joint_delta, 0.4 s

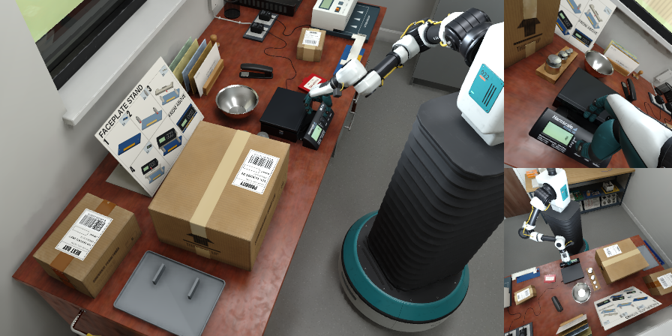R joints -30 49 123 9 -69 79, 320 -417 105, 1 11 -99, 71 -70 -7, 44, tips 15 17 124, 23 76 125, 7 77 125, -10 40 66, -22 39 60. Torso joints 384. Base. Camera 950 617 1284, -21 -58 -79, -94 34 -1

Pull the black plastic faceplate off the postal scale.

R512410427459570404501t500500500i500500500m500499500r500500499l500500500 B500500500
